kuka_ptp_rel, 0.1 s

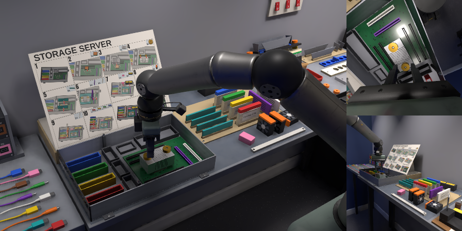R joints -55 48 -32 80 27 60 132, 537 355 84, 0 0 -100, -91 41 0, 35. Torso joints 532. Camera -227 790 825, 68 -46 -57, -53 -85 4

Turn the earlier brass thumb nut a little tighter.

PTP_REL {A1 0.98, A2 -0.72, A3 1.20, A4 0.82, A5 -1.12, A6 -0.63, A7 -5.41}
